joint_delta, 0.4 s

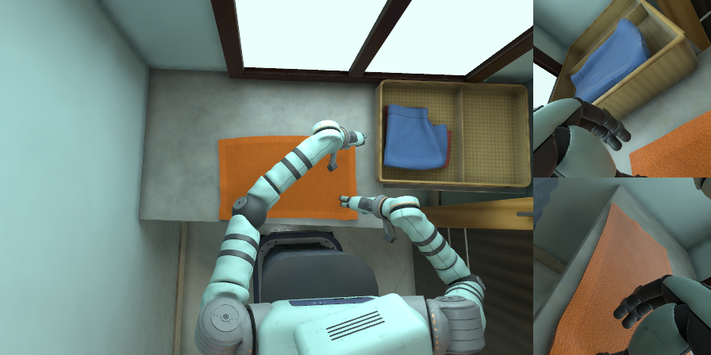R joints 5 34 -23 130 74 -90 1, 315 -131 795, 0 1 -100, 38 93 1, 38, tips 13 14 104, 18 65 105, 3 65 105. L joints 60 2 -45 58 75 -69 -10, 506 -134 795, 0 0 -100, -23 97 0, 38, tips 13 -14 105, 18 -64 105, 3 -65 105. Torso joints 242. Base. Camera 280 139 1989, 11 -1 -99, -5 -100 0

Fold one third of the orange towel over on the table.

R499497497492494505492499t500500500i500500500m500500500 L497496499492496508493499t500500500i500500500 B500500500
